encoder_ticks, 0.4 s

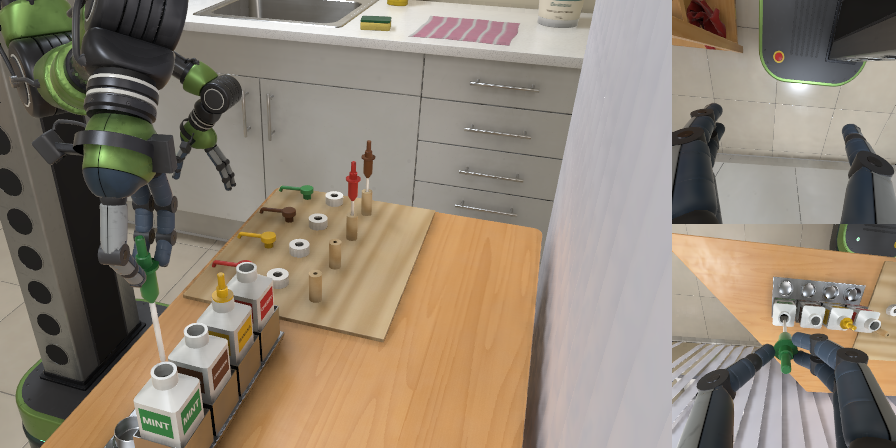R joints 34 29 91 -27 -90 -142, 535 -586 1049, 0 1 -100, -18 98 1, 18, tips 0 -18 145, 12 17 146, -12 17 146. L joints 1 -33 96 0 -103 -1, 122 221 696, 0 0 -100, -100 0 0, 126, tips 0 75 145, 12 -74 147, -12 -74 147. Torso joints 702. Base. Camera 871 -1015 1394, -27 82 -50, 95 31 1
2435,2380,3083,1744,1022,438,18,0,-18,145,12,17,146,-12,17,146,2055,1668,3141,2044,879,2042,126,0,75,145,12,-74,147,-12,-74,147,702,0,0,2048

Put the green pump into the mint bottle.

2428,2366,3050,1729,1056,457,4,0,-11,141,12,11,144,-12,11,144,2055,1668,3141,2044,879,2042,126,0,75,145,12,-74,147,-12,-74,147,702,0,0,2048
